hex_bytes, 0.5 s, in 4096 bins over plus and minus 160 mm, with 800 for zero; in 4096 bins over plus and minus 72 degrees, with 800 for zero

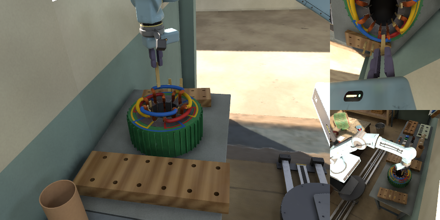R -54 319 755, 0 100 0, -88 0 -48, 10. Base. Camera 561, -4 55 84, 100 8 0

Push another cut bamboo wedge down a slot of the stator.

83D88AA318027FD7CBFFF800800800
